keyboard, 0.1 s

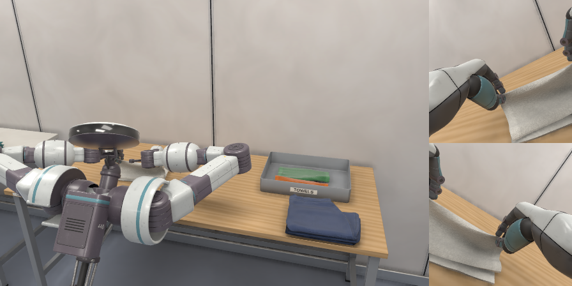R -327 906 1836, 2 86 51, 16 -51 85, 1, tips 22 49 151, 30 71 154, 6 70 154. L -549 899 1881, 17 85 50, -15 52 -84, 0, tips 23 -49 151, 30 -70 154, 6 -70 154. Base. Camera 1799, -1 40 92, 100 2 0

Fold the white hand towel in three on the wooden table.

R> r1 s3 x1 L> a1 r2 s3
